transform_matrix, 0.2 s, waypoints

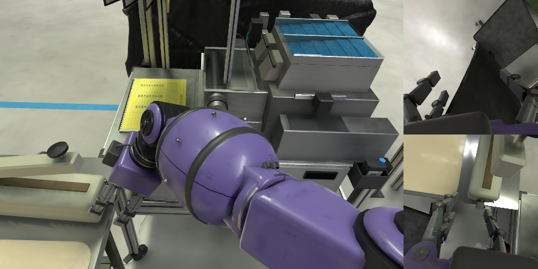R 465 -813 99, 33 -38 -86, -75 -67 0, 70. L 563 -4 206, 0 0 -100, 0 -100 0, 128. Camera 583 -453 606, -52 -51 -68, -72 70 3
right matrix: 0.576 -0.746 0.335 0.465 -0.645 -0.666 -0.375 -0.813 0.503 0.000 -0.864 0.099; gripper: 0.070
left matrix: 1.000 -0.001 0.000 0.563 -0.001 -1.000 0.000 -0.004 0.000 0.000 -1.000 0.206; gripper: 0.128

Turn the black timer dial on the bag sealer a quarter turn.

right matrix: 0.576 -0.746 0.334 0.466 -0.644 -0.666 -0.375 -0.819 0.503 0.001 -0.865 0.089
left matrix: 1.000 0.000 0.000 0.563 0.000 -1.000 0.000 -0.004 0.000 0.000 -1.000 0.206
